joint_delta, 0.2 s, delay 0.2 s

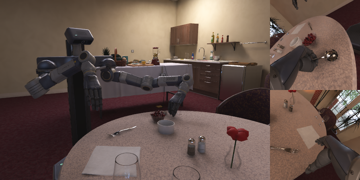R joints 4 90 -61 71 47 -98 54, 592 13 171, 0 0 -100, 100 0 0, 96, tips 15 -12 123, 21 106 124, 4 106 125, -13 107 122, -28 104 102. L joints 57 80 -49 24 87 -109 -96, 487 517 22, -7 -7 -100, -38 92 -3, 0, tips 18 -50 120, 22 -57 123, 5 -35 98, -13 -79 122, -27 -93 108. Torso joints 376. Camera 1445 -150 409, -90 38 -20, 39 92 -1

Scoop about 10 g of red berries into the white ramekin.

L500523512506503478521500t501492496i498515493m501499502r500500500l500500500
